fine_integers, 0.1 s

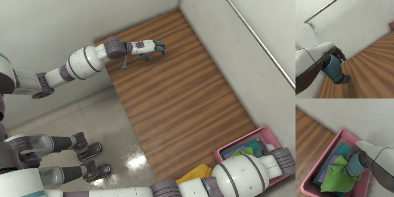R 868 -424 106, -39 0 -92, 92 0 -39, 6, tips 19 39 154, 25 66 153, 5 66 153. L 692 256 143, 48 -7 -87, -87 11 -48, 60, tips 21 -18 153, 30 -98 155, 6 -98 154. Base. Camera 396 -269 1148, 14 30 -94, 90 -43 0
86822,-42358,10597,-20010,-19994,4112,645,1880,3889,15389,2536,6575,15317,540,6573,15274,69154,25587,14271,-18207,20737,-5385,5988,2125,-1794,15307,2997,-9820,15468,586,-9825,15445,0,0,0

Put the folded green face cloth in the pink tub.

87751,-42344,10009,-19892,-19871,4282,41,2499,7475,13967,2859,4781,14525,673,5710,14887,69166,25613,14256,-18206,20742,-5401,6022,2130,-1765,15308,2995,-9839,15469,588,-9833,15444,-10,3,0
